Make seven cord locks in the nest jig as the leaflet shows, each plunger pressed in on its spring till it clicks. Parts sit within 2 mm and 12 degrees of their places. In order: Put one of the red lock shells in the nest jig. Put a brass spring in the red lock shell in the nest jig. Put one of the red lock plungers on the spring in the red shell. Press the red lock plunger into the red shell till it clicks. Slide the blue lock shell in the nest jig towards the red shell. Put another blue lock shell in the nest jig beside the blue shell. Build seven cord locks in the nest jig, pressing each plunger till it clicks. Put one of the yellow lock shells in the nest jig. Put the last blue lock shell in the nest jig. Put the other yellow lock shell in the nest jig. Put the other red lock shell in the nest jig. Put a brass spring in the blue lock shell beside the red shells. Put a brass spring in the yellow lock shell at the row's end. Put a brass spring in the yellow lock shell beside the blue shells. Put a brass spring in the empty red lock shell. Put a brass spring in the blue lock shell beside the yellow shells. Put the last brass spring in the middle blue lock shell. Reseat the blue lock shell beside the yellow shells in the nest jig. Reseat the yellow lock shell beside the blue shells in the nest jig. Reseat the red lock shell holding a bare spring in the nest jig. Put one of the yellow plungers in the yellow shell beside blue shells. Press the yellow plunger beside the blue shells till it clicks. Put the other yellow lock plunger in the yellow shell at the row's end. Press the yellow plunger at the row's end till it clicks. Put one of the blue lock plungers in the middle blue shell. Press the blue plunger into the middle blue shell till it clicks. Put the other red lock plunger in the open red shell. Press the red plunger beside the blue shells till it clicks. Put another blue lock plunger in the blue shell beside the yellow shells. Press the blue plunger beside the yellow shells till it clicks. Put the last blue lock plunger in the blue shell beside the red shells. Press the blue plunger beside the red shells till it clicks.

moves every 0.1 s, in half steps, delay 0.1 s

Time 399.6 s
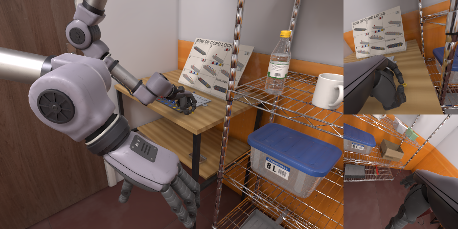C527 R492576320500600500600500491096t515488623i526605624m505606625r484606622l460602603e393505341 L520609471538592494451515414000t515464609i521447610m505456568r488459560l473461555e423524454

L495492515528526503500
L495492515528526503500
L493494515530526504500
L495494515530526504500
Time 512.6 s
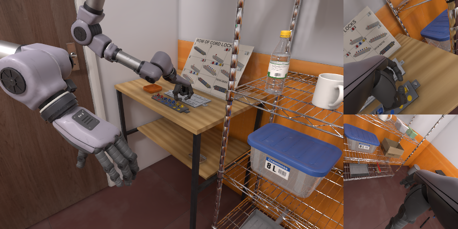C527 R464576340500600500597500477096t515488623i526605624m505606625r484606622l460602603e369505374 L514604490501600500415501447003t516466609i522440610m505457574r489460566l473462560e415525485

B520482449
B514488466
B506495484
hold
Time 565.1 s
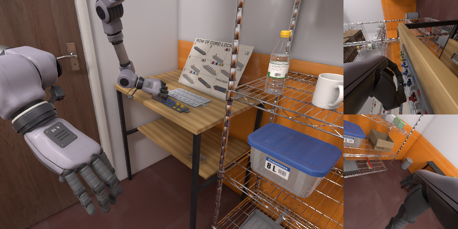C527 R460576329500600500594500465096t515488623i526605624m505606625r484606622l460602603e370505376 L492608521567551554431514571000t516464608i521447610m505456566r488459560l473461553e434506511

hold
hold
hold
L500502500
L500504500
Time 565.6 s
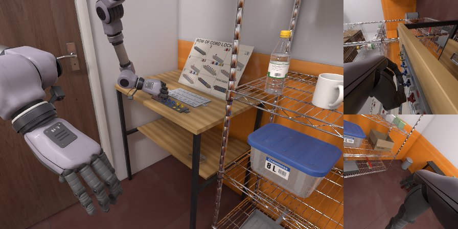C527 R460576329500600500594500465096t515488623i526605624m505606625r484606622l460602603e370505375 L492609521566551554431514571000t516464608i521447610m505456566r488459560l473461553e434507510

L500504500
L500504500
Lt501496499i500505497r500499499
L500504500t501497500i500503498r500500499
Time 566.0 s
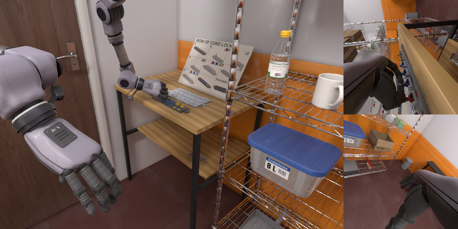C527 R460576329500600500594500465096t515488623i526605624m505606625r484606622l460602603e370505375 L491610521566551554431514571000t516464608i521447610m505456566r488459559l473461553e435507510

Lt500499500i500501500r500501500
Lt500500499i500499500r500501501
L500500500t500501499
Li500498500
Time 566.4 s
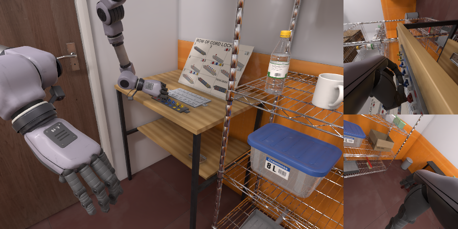C527 R460576329500600500594500465096t515488623i526605624m505606625r484606622l460602603e370505375 L492610521566551554431514571000t516464608i521447610m505456566r488459559l473461553e435508510

Lt500503500i501496500m500500502r500500501l500500501
Lt500504500i501494500m500501504r500500504l500501504
Lt500502500m500500506r500501505
Lm500500505l500501504
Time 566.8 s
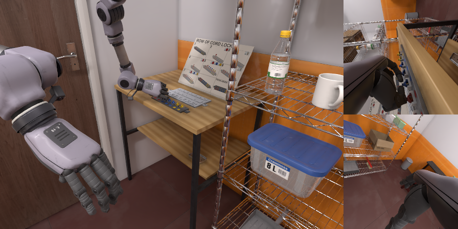C527 R460576329500600500594500465096t515488623i526605624m505606625r484606622l460602603e370505375 L492610521566551554431514571003t516467608i522442610m505457569r489459562l473462556e435508510

Lt500499500m500500504r500500503l500500503
Ll500500502
Lr500500501
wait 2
L500486498498498500500
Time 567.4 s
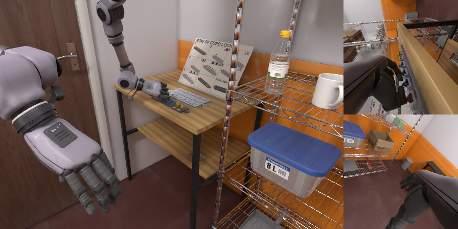C527 R460576329500600500594500465096t515488623i526605624m505606625r484606622l460602603e370505375 L492610521566551554431514571003t516467608i522440610m505457574r489460566l473462559e435508510

L500474498496494499500
L500468500488482500500
L500470498480470498500
L501474494470458496500
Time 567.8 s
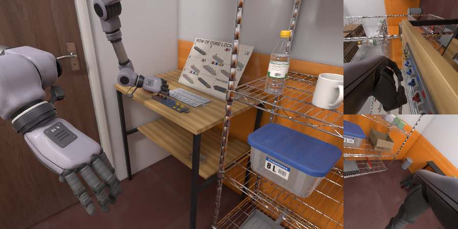C527 R460576329500600500594500465096t515488623i526605624m505606625r484606622l460602603e370505375 L491605521561555557425518564003t516467608i522440610m505457574r489460566l473462559e432504511

L499480494466450496500
L499484496464448495500
L501486496464446495500
L501490496464446495500
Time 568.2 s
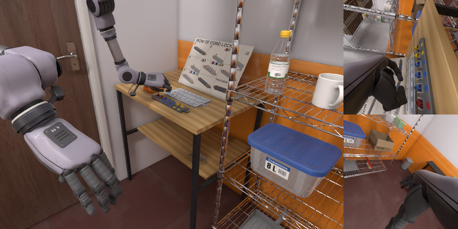C527 R460576329500600500594500465096t515488623i526605624m505606625r484606622l460602603e370505375 L491602520542568560409531528003t516466608i522440610m505457574r489460566l473462559e426500510

L500492498464446497500
L500494498464446497500
L500494500464446495500
L498498500464446495500
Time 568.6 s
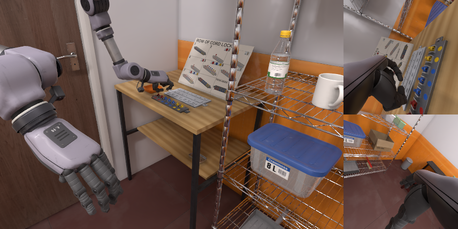C527 R460576329500600500594500465096t515488623i526605624m505606625r484606622l460602603e370505375 L490601520521583552408534482003t516466608i522440610m505457574r489460566l473462559e421499506

L500500500466446496500
L500502500466446498500
L500504500466448498500
L498506502464446497500
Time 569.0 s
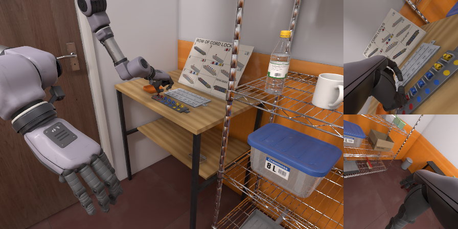C527 R460575329500600500594500465096t515488623i526605624m505606625r484606622l460602603e370505376 L489601519506594534424526441003t516466608i522440610m505457574r489460566l473462559e419500503

L497510504464446495500
L497514504468450496500
L498516502472456499500
L498520502478466500500
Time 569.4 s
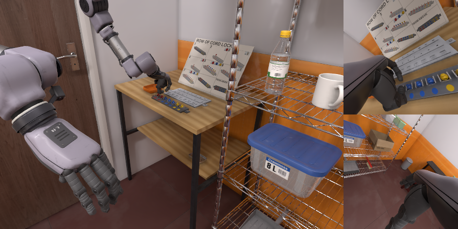C527 R460576329500600500594500465096t515488623i526605624m505606625r484606622l460602603e370505375 L488604519500599510452509413003t516466608i522440610m505457574r489460566l473462559e420500504

L500522502484478499500
L500518502492488499500
L500510500
L498504500500498500500
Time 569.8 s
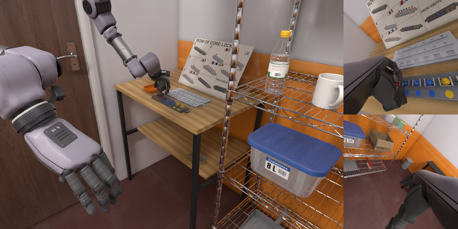C527 R460576329500600500594500465096t515488623i526605624m505606625r484606622l460602603e370505375 L488608518500600500465500406003t516466608i522440610m505457574r489460566l473462559e423502505

L500500500
hold
hold
L500510500
L500518500
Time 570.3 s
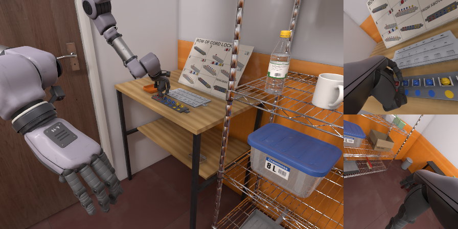C527 R460576329500600500594500465096t515488623i526605624m505606625r484606622l460602603e370505375 L488608518500600500465500406003t516466608i522440610m505457574r489460566l473462559e423503505

L500516500
L500508500
L500506502
L500506500
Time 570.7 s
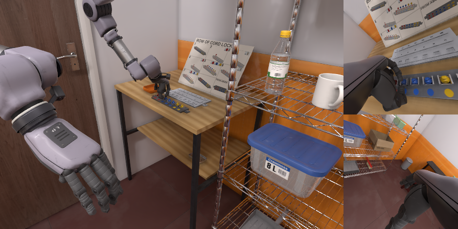C527 R460576329500600500594500465096t515488623i526605624m505606625r484606622l460602603e370505376 L488611518500600500465500406003t516466608i522440610m505457574r489460566l473462559e424504504

L500510500
L498514500
L498516500498500502500
L496518497i500498503
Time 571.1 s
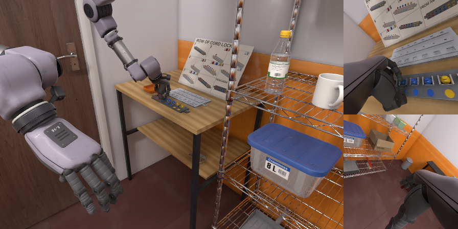C527 R460576329500600500594500465096t515488623i526605624m505606625r484606622l460602603e370505376 L488612519501600501465501406002t516466608i522442607m505457574r489460566l473462559e424505503

L496520497i500497505
L495520495i500496506
Li500494507
Li501493508
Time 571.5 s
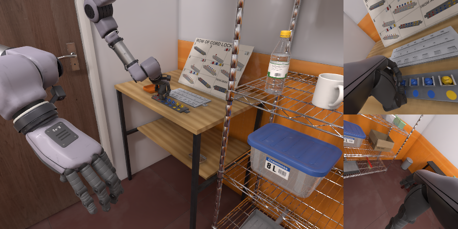C527 R460576330500600500594500465096t515488623i526605624m505606625r484606622l460602603e370505375 L489613520501600500465501406001t516466608i522445605m505457574r489460566l473462559e425506503

Li501492509
Li501491510
L494514491i501490511
L492508488i501489511
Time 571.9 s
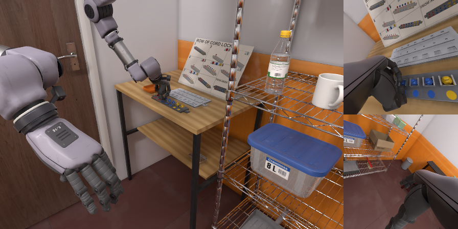C527 R460576330500600500594500465096t515488623i526605624m505606625r484606622l460602603e370505375 L489613520501600500465501406001t516466608i522444605m505457574r489460566l473462559e425506503

L492506486i501488511
L494506489
L495504493500500502500i501490507
L497504495
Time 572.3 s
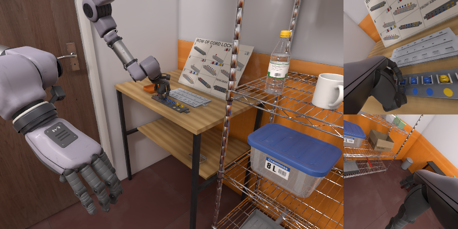C527 R460576329500600500594500465096t515488623i526605624m505606625r484606622l460602603e370505375 L488611518501600500465500406003t516466608i522441611m505457574r489460566l473462559e423505503

L497504495
L498502498i501493503
L498500500
L498500502i500496501
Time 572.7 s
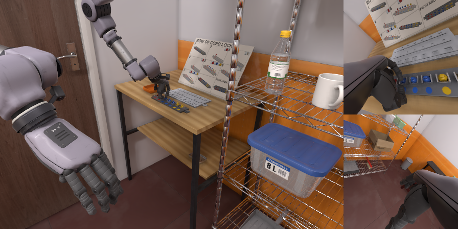C527 R460576329500600500594500465096t515488623i526605624m505606625r484606622l460602603e370505375 L488611517500600500465501406004t516467608i522437614m505457574r489460566l473462559e423505503

L498494502i500498500
L500490500i500500499
L500486500i500503497
L500488500i500505496
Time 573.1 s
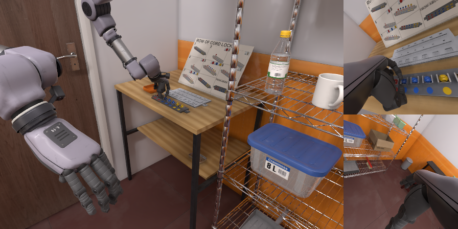C527 R460575329500600500594500465096t515488623i526605624m505606625r484606622l460602603e370505375 L488609517500600500465500406006t516467608i522434614m505457574r489460566l473462559e423503504

Li500505497
L500498500
hold
hold
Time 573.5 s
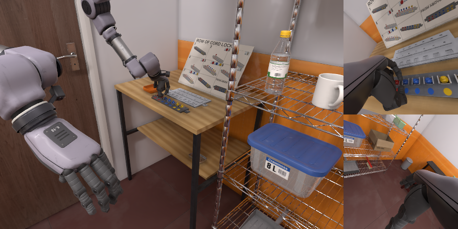C527 R460575329500600500594500465096t515488623i526605624m505606625r484606622l460602603e370505375 L488608517500600500465500406003t516466608i522440610m505457574r489460566l473462559e422502504

L501482492498494500500t500503501i500498500
L502466480494484499500t500506501i501494500
L503458464488470500500t500510500i501491500
L504460448484458501500t500511500i501489500
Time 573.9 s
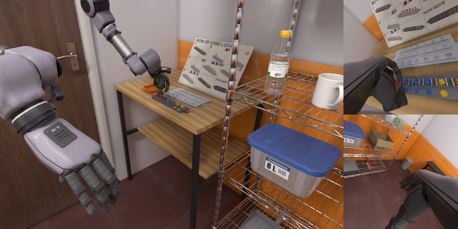C527 R460575329500600500594500465096t515488623i526605624m505606625r484606622l460602603e370505375 L488603515501600497472498404008t516470609i522437610m505457574r489460566l473462559e421501505

L506464436482450501500t500509500i501491500
L504470434480448500500t500506500
L503476431480446500500
L503478431479446502500
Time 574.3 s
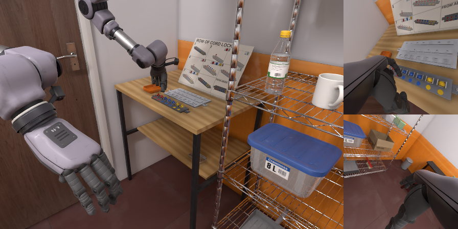C527 R460575329500600500594500465096t515488623i526605624m505606625r484606622l460602603e370505376 L489596501504599484507484402024t516481609i523426610m505457574r489460566l473462559e420502502

L504484436479450502500
L504486444482456501500
L502490458486466499500
L502494468490474500500
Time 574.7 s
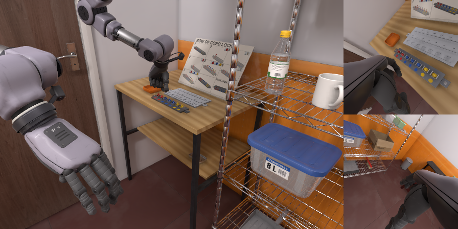C527 R460575329500600500594500465096t515488623i526605624m505606625r484606622l460602603e370505376 L490592488511596474539472412025t516481608i523426610m505457574r489460566l473462559e420507496

L502496480494484501500
hold
hold
hold
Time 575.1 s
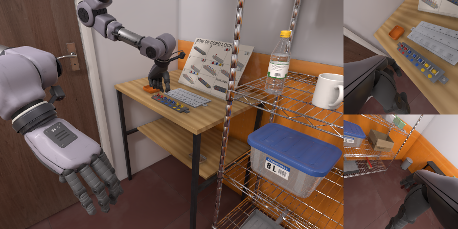C527 R460575329500600500594500465096t515488623i526605624m505606625r484606622l460602603e370505376 L490591485514595472547469418025t516481608i523426610m505457574r489460566l473462559e421509494

hold
hold
hold
hold
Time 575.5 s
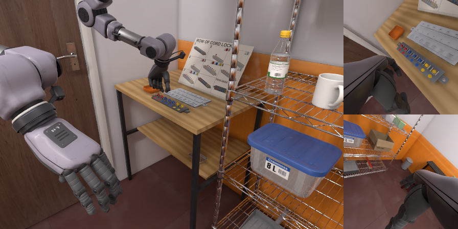C527 R460575329500600500594500465096t515488623i526605624m505606625r484606622l460602603e370505375 L490591485513595472547469417025t516481608i523426610m505457574r489460566l473462559e421509494

hold
hold
hold
hold
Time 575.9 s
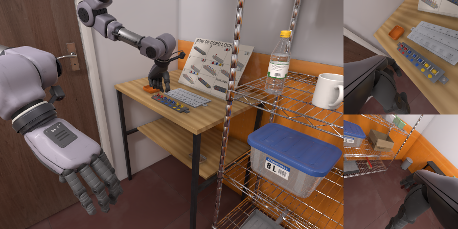C527 R460575329500600500594500465096t515488623i526605624m505606625r484606622l460602603e370505375 L490591485513595472547469417025t516481608i523426610m505457574r489460566l473462559e421509494

done
